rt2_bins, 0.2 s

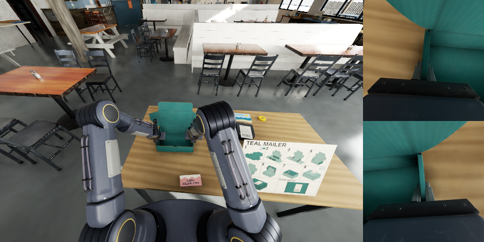R 564 -79 33, 42 -2 -91, -4 -100 0, 8. L 575 161 20, 44 -2 -90, -3 -100 0, 9. Base. Head 0 46. Camera 51 1 744, 70 0 -72, 0 -100 0

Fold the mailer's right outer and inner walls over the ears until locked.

0 128 128 122 127 126 128 236 128 128 128 128 128 127 236 128 128 128 128 128
